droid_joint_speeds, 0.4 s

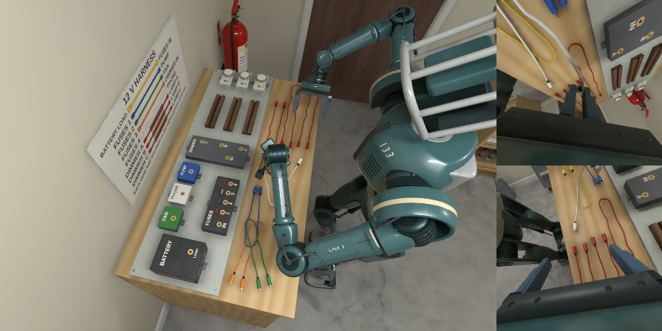R joints 23 100 -40 127 126 -53 108, 305 -274 150, 4 62 -79, 100 -9 -2, 110. L joints 54 21 -59 109 68 -80 123, 412 -49 140, 7 -55 -83, 75 -52 41, 12. Torso joints 453. Base. Camera 386 553 1019, 10 -52 -85, -98 -21 1

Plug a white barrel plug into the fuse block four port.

[0.00, 0.00, 0.00, 0.00, 0.00, 0.00, 0.00, 0.00, 0.33, 0.10, -0.17, -0.09, -0.06, -0.18, -0.92, 1.00, 0.000, 0.000, 0.000, 0.000]
